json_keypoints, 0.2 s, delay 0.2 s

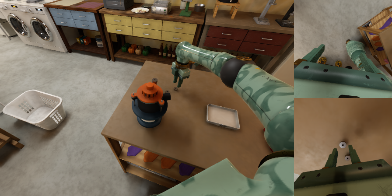R 587 -426 59, 1 0 -100, -100 0 -1, 35. L 404 402 358, 0 0 -100, 0 -100 0, 110. Base. Head -23 48. Camera 122 -31 574, 61 -26 -74, -39 -92 0
{"right": {"points": [585.5, -426.5, 178.5, 614.0, -426.2, 58.8, 559.5, -426.3, 58.2]}, "left": {"points": [404.4, 401.7, 477.7, 404.0, 336.5, 357.8, 403.9, 466.5, 357.6]}, "base": [0.0, 0.0, 0.000], "head": [-0.400, 0.840]}

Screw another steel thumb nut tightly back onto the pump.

{"right": {"points": [586.1, -426.6, 163.1, 614.7, -426.3, 43.4, 560.1, -426.3, 42.8]}, "left": {"points": [404.3, 401.8, 477.7, 403.9, 336.6, 357.8, 403.8, 466.6, 357.6]}}
